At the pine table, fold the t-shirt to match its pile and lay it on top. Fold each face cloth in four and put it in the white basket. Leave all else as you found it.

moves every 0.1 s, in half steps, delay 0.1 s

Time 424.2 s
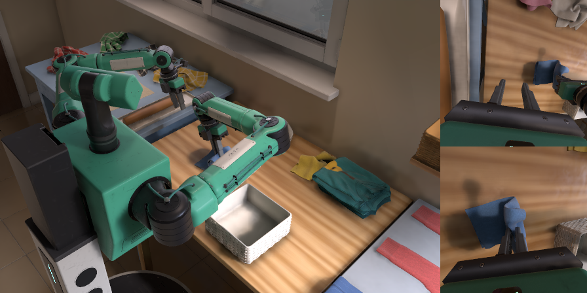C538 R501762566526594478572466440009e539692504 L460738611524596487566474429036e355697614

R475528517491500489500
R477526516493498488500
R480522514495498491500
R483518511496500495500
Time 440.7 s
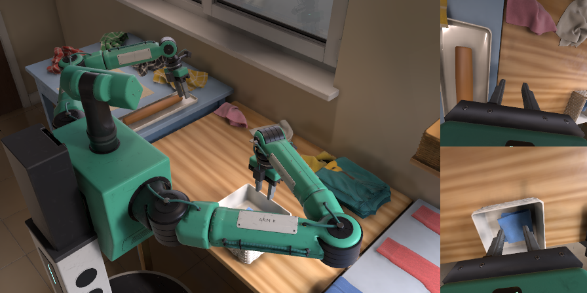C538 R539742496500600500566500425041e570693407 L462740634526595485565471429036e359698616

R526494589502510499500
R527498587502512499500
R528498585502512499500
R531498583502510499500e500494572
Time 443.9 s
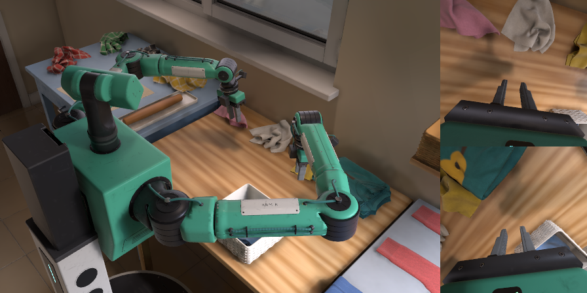C538 R569744518500600500507500400029e572692426 L518743596517598500568488428028e414693615

R501498466500510500500 L590510443506498501500
R500498472500510500500 L585512446506498501500
R498498476499510498500 L582514446507500499500e591498447
R499498480499512498500 L576514448507500499500
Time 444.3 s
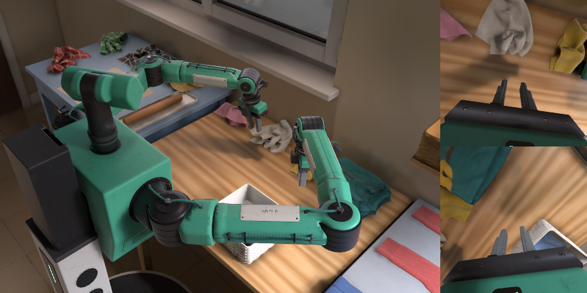C538 R570744511500600501500501400029e572693419 L537746584516599504569492428028e435693605

R497498484500510500500 L573514451507500499500
R497496490500506500500 L566518454506500501500
R498498494 L562520455504500502500
R498498494500502500500 L558524458
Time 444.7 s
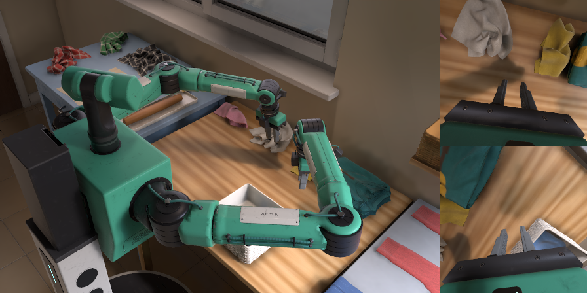C538 R570744508500600500494500400029e571693416 L553750574515598509569496427028e452693594

R498498494 L557530459503498500500
R496496495 L553534460503498500500e557518433
R497496497 L553536460503500500500
R497498497 L548538464503500500500
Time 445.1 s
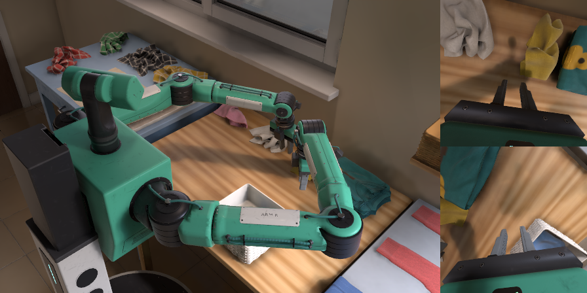C538 R570744507500600500493500400029e571693415 L565756565514599510569498428028e464697580

L542540466503500500500
R496498498 L533534474503500500500
L522524480
L510510490
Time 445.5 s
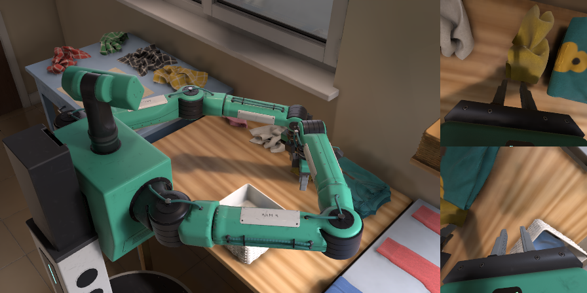C538 R570744507500600500493500400029e571693414 L573765559512599512569500428028e474702566

hold
hold
hold
hold
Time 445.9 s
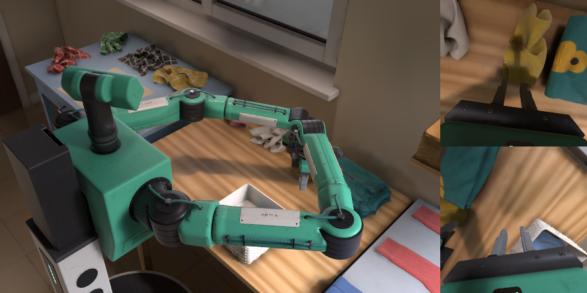C538 R570744507500600500493500400029e571693414 L575765558513598512569500428028e475703563

hold
R496498501 L496498501
L494498502
L494498502
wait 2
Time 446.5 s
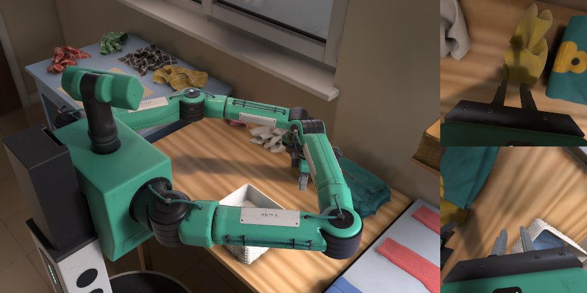C538 R570744507500600500493500400029e571693414 L574765558513598512569500428028e475703564

L497504500
L497510500
L496520498501498502500
L496524498
L496528498
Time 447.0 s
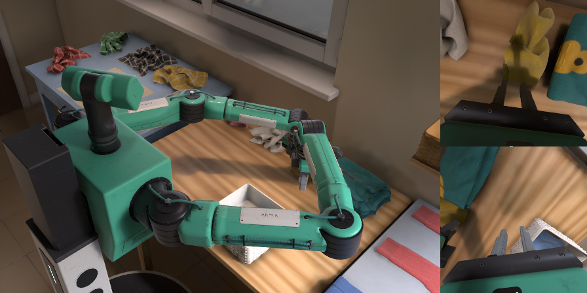C538 R570744507500600500493500400029e571693414 L574768558512598512570500428028e475705563

L496526501
L496528501
L497526500501500502500
L497522500
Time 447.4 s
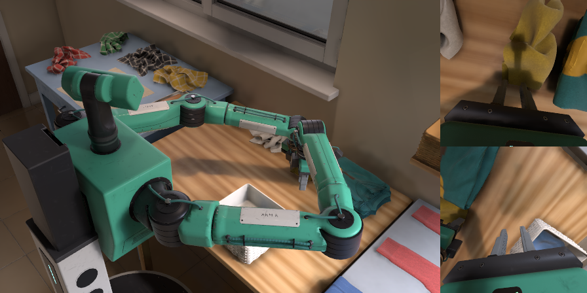C538 R570744507500600500493500400029e571693414 L574774558512599513570501428028e475708562

L496516498
hold
hold
hold
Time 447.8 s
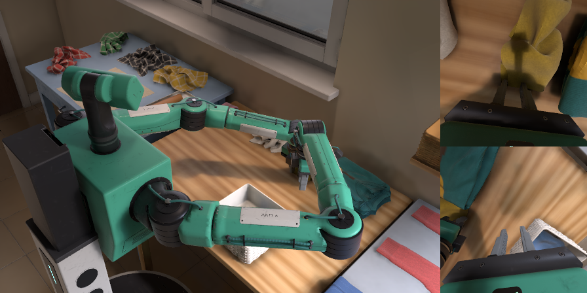C538 R570744507500600500493500400029e571693414 L574778558511598513570502428028e476711561

R498498501
hold
L497502500
L497504500
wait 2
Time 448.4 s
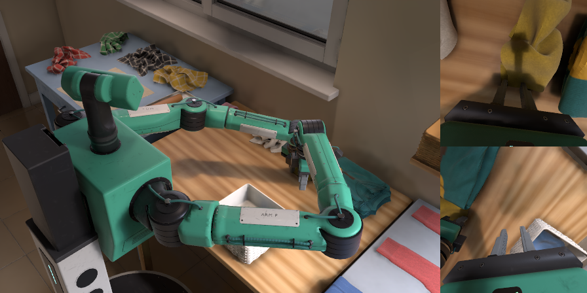C538 R570744507500600500493500400029e571693414 L574778558511598513570502428028e476711561

L497504500500500500490
L494504499500500500490
L494504499500500500490e505498493
L496502501500500500491
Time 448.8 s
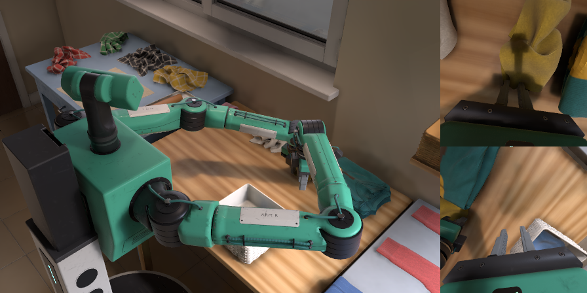C538 R570744507500600500493500400029e571693414 L574778558511598514570502428011e476711561

L496502501500500500495
L496502501498500501495
L496502501498500501495
hold
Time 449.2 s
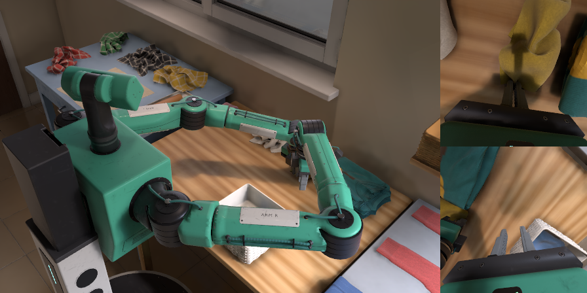C538 R570744507500600500493500400029e571693414 L574778558511598513570502428005e476710561

hold
hold
L496502501500500500490
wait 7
L496498501
L496492501
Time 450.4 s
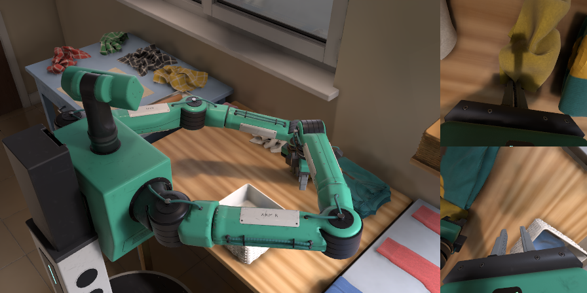C538 R570744507500600500493500400029e571693414 L574778558511598513569502428004e476710561

L493482501
L490474500
L486468501
L484466503
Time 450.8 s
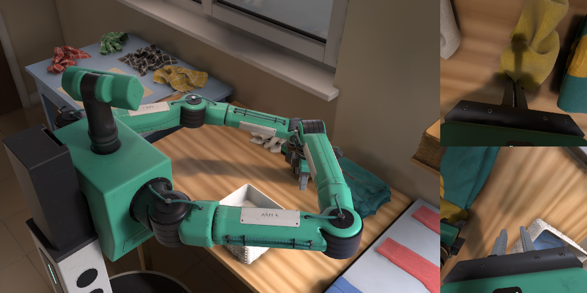C538 R570744507500600500493500400029e571693414 L573775558511598513569502428004e475708563

L481466502500504500500
L478468502500508500500
L468466505499512498500
L461464506499514498500
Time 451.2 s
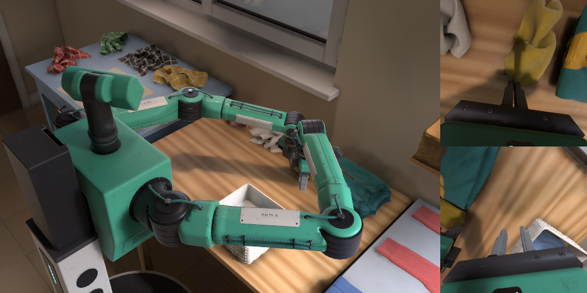C538 R570744507500600500493500400029e571693414 L570769558512598513567502426004e472704569

L452464508497514500500
Re501504504 L449464508498514501500e465476549
L455468508498512501500e466478541
L464476506500510500500e477488529
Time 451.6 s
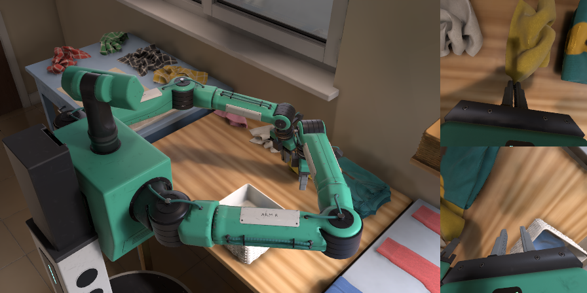C538 R570744507500600500493500400029e571693414 L562762560514598511560501420004e464700580

L478488502e490500513
Le498498501
R497498500
hold
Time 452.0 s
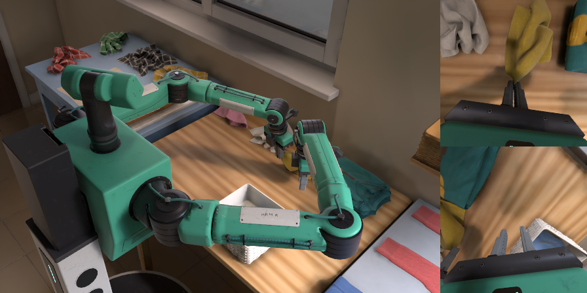C538 R570744507500600500493500400029e571693414 L557759561514598510556501417004e461697585

hold
hold
R494498502 L482500494498504501500
R494498505 L464502488498506501500
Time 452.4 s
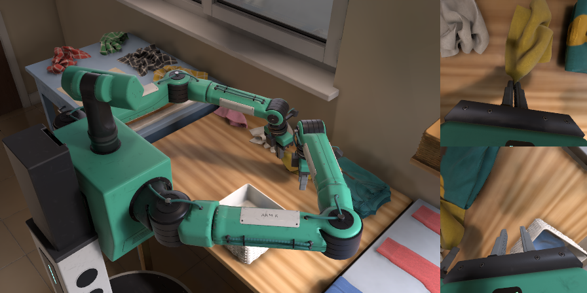C538 R570744507500600500493500400029e571694414 L557759561514598510556501417004e461697585

R490498510 L442504483497510503500
R489498514e502492522 L428504478498512504500
R487498519 L421506479497512505500
R487496519 L422506483497512505500
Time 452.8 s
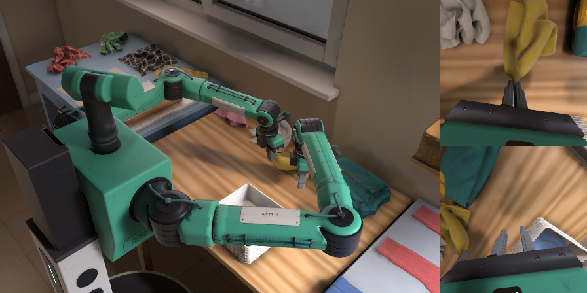C538 R569744509500600500493500400029e572693416 L547760557513599508551500414004e455697591

R486498521 L423508488497514505500
R486498524e502500519 L424508492497514505500e460500533
R485500525 L423508498498514507500
R486498527 L426508504498516507500
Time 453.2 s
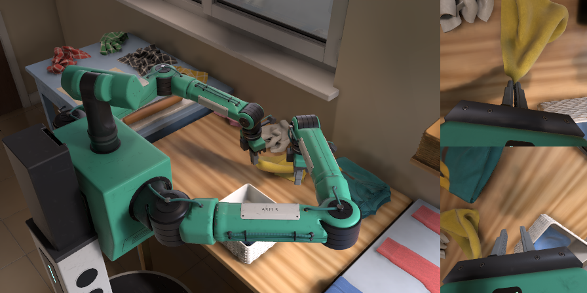C538 R566744514500600500493500400029e572692421 L532762554511599505543500410004e446698599

R487498531 L424508511498520507500
R485502535 L420510516498520507500
R485504538 L418510520498520507500
R484504541 L421510523498520507500e440500531
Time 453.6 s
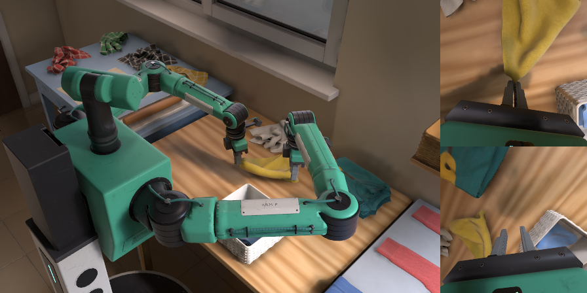C538 R564744520500600500493500400029e572692428 L516764556507600503531501405004e435699606

R486504543500500500500 L425508525498520507500
R484504544 L428508525498520507500
R483506545 L431510523498518507500
R479506548 L435510522499518506500
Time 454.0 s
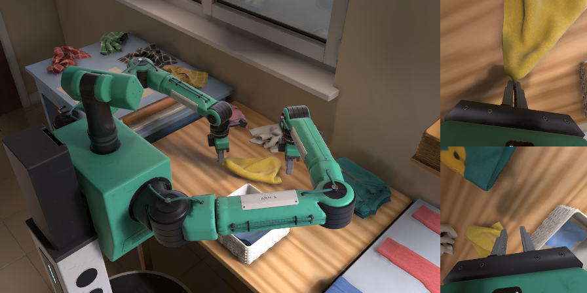C538 R561745529500600500493500400029e572692437 L500766561503600501517500401004e422699612

R479508548 L440510518500514503500
R478510549 L444512517500510503500
R478512552 L447512517500510500500
R474514554 L451512516500510500500e452500511
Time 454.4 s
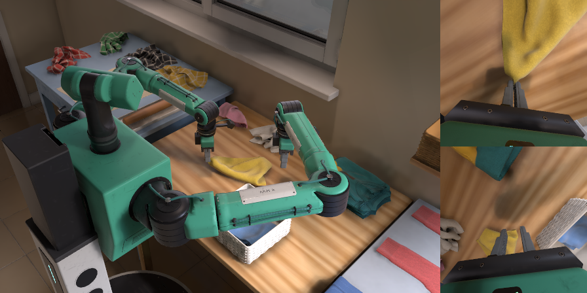C538 R557747539500600500493500400029e571693448 L488768566500600500507500400004e410700616

R473516555 L453510515500510500500
R473514555 L457510514501508502500
R478512546 L466510509500506500500
R484510534 L477506506500506500500
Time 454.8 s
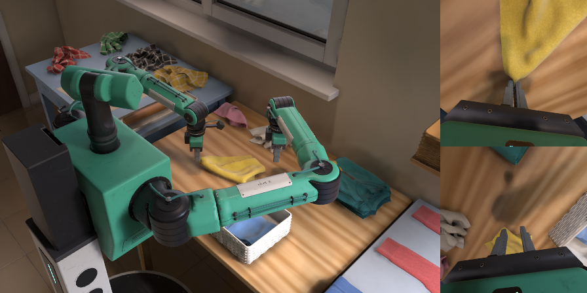C538 R552751551500600500493500400029e568695460 L478771569500600500501500400004e400701618

R491506518
hold
hold
L499498498
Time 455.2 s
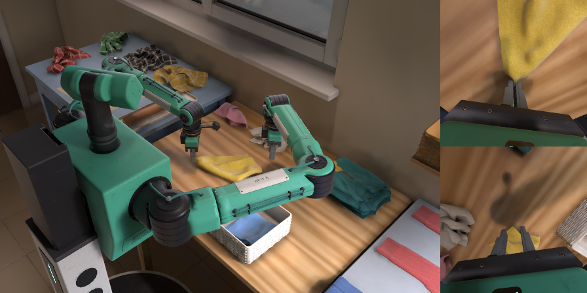C538 R550752556500600500493500400029e566696465 L475772570500600500498500400004e397701618

hold
hold
L500500497
hold
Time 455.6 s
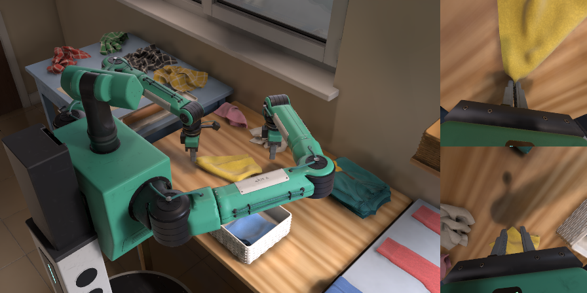C538 R550752556500600500493500400029e566696465 L475772570500600500498500400004e397701618

R499498496
hold
hold
hold
R489498514500496500500
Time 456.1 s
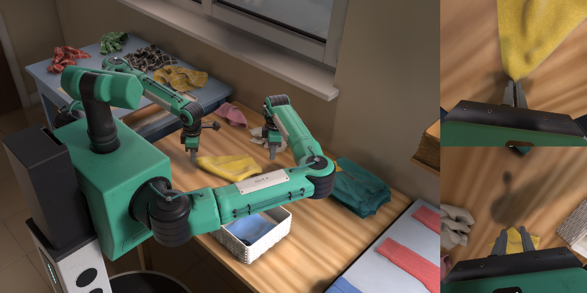C538 R550752556500600500493500400029e566696464 L475772570500600500498500400004e397701618

R477500529497490500500
R463502546497486500500
R454506555497482500500
R453508556496480498500
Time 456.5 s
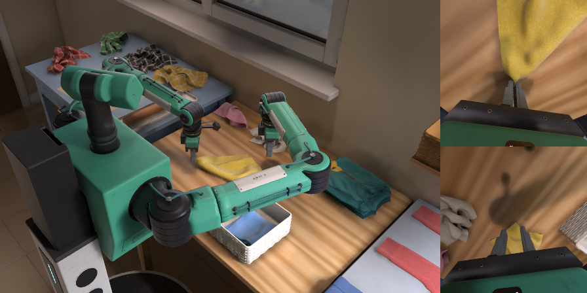C538 R546753562500600499499499400029e563696471 L475772570500600500498500400004e397701618

R453512553494480499500e458504572
R455516549497484500500e461506563
R457520545497486500500e462510554
R461534537
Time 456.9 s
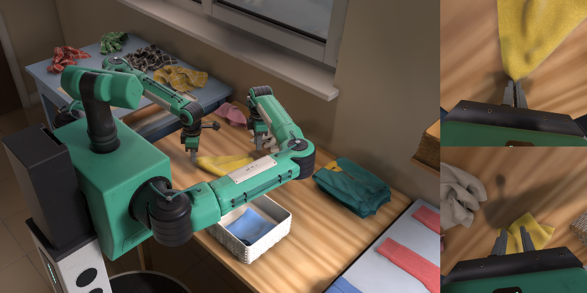C538 R536755574501600495513495401029e556697485 L475772570500600500498500400004e397701618

R461546534
R470544527
R481534518503500500500 L502498499
R491518508
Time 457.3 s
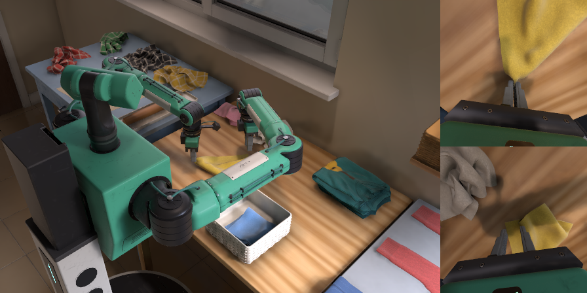C538 R529764581501600494516494401029e549701494 L475772570500600500498500400004e397701618

hold
R500498497
hold
hold
hold
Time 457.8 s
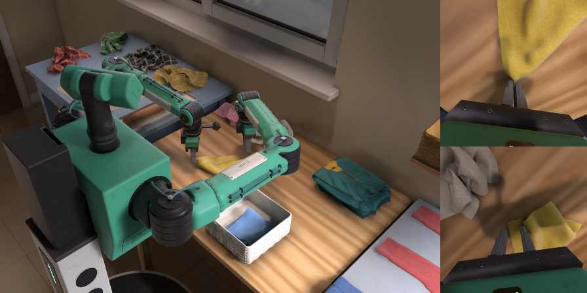C538 R528767583501600495516495401029e548703495 L475772570500600500498500400004e397701618

R499510498500500500497
R500520500500502500500
R500526500
R502524499500502500500
R500516497500502500500
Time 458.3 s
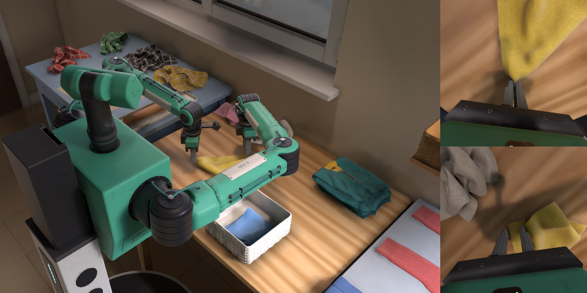C538 R528770583501600495515495401026e548705496 L475772570500600500498500400004e397701618

hold
hold
hold
R500506497
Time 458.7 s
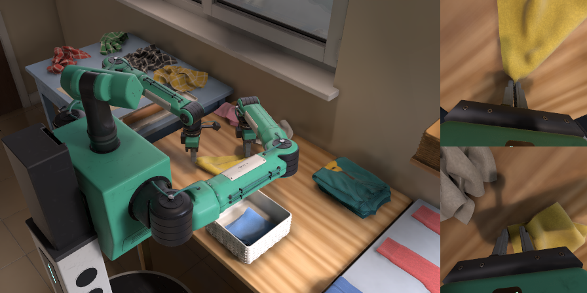C538 R528773583501600494514494401026e547706496 L475772570500600500498500400004e397701618

R500516497
R500524497
R499522498
R499512498
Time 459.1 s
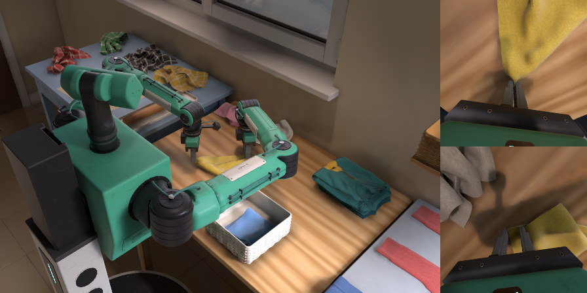C538 R528776583501600494514494401025e547708496 L475772570500600500498500400004e397701618

hold
hold
R500508497500500500490
R499508496500500500490
R499508496500500500490
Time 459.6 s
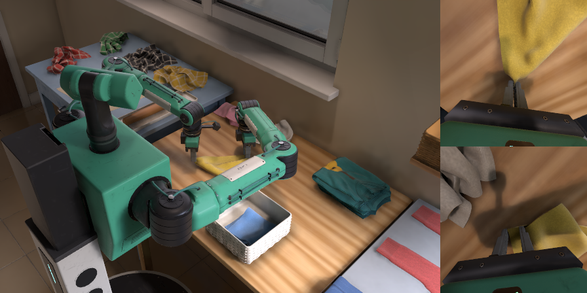C538 R528776583501600495514495401024e547708496 L475772570500600500498500400004e397701618

R499506496500500500492
R499506496500500500492
R499508496500500500494
R499508496500500500495
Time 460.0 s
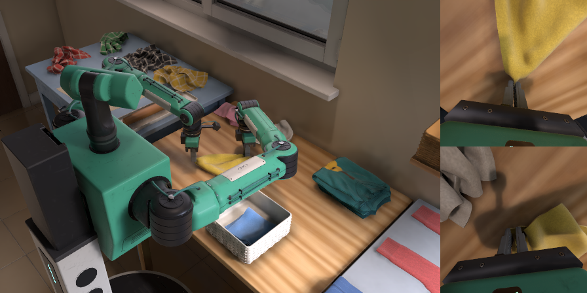C538 R528776583501600495514495401011e547708496 L475772570500600500498500400004e397701618

hold
hold
R499508496498500501495
hold
hold
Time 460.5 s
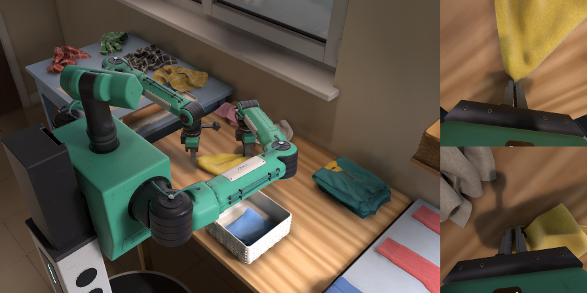C538 R528776583501600495514495401007e547708496 L475772570500600500498500400004e397701618

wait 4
R499502496 L499498498500500500500
R499494496 L499496498500498500500
R501480494 L499488498500496500500
R499464493 L499482498500494500500
R498450491502504499500 L497474500
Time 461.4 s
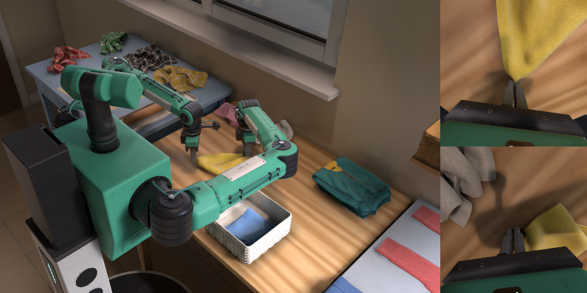C538 R528775583501600494514494401005e547707496 L475772571500600500500500400004e397701618

R498444488502508499500 L497468500500502500500
R499432480503512500500 L494452499500510500500
R499422473503518500500 L492436499500514500500
R495412465504522502500 L490418500501518502500
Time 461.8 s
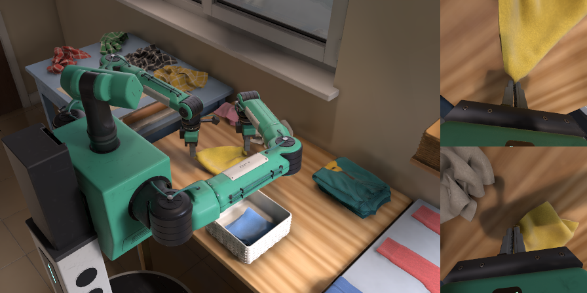C538 R528764581501600496509496400004e550701493 L474765571500600500499500400004e396698619

R493408459503522500500 L489408499501518502500e486450499
R493410457503520500500 L489406499500518500500
R489410455503520500500 L487410500500518500500
R485416453503524500500 L486416501500522500500
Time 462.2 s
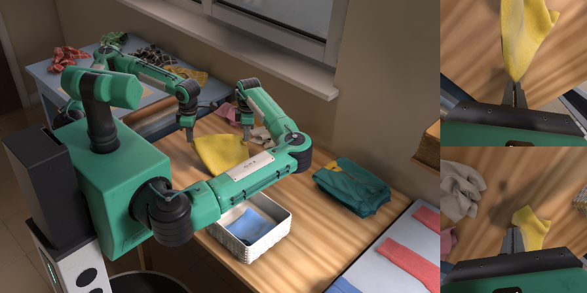C538 R527745573500600499493499400003e555692485 L472747571500600500487500401004e392688618

R482422453500528500500e512452467 L484424500500524500500
R477424446498530501500 L484426500501526502500
R472422443498530501500 L484426500501528502500
R468426438500530500500 L483426498500528500500
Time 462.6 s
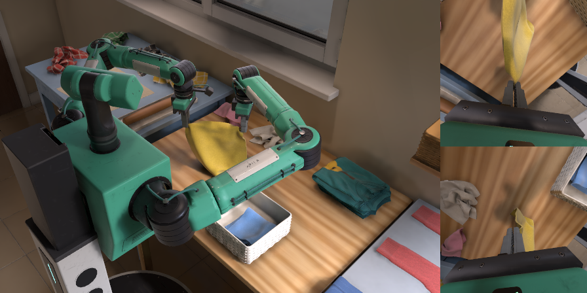C538 R523728563500600500474500403003e558681478 L469730572500600500471500404004e388682617

R463430435500530500500 L480430498500528500500e485474494
R460440435498530501500 L480440498498528501500e488476494
R458450436498530501500 L480450498500528500500
R456464440498530501500 L483466495500526500500
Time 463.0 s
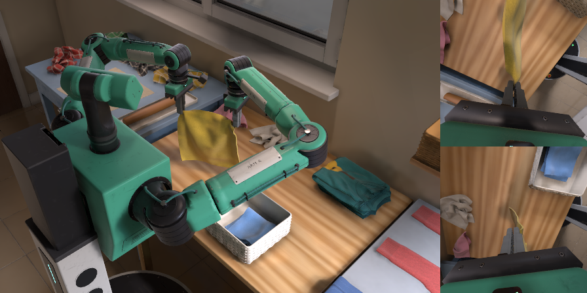C538 R515714550500600500454500411003e560673470 L465716572500600500452500412004e385676616

R453478443500530500500 L484478493501526502500
R453488443500528500500 L482486491501526502500
R455490444498524501500 L483490488500524500500
R461494455498518501500 L486494489500520500500
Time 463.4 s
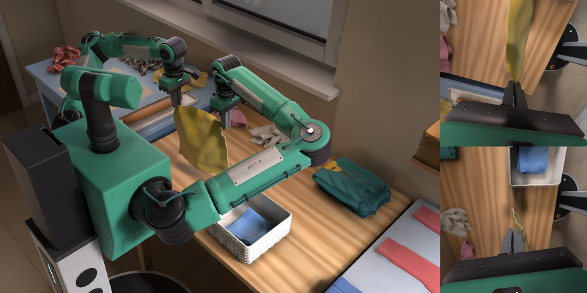C538 R506709538500600501436501423003e560668465 L462710571500600500436500423004e383675616

R471496467500514500500 L491498492500514500500
R485498481500508500500 L495500497500508500500
L497498497
R499498498498500501500
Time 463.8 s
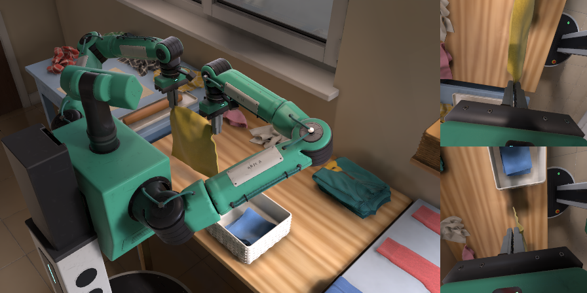C538 R499708531500600500428501430003e560665463 L460710570500600500428500430004e382676616

hold
hold
hold
hold
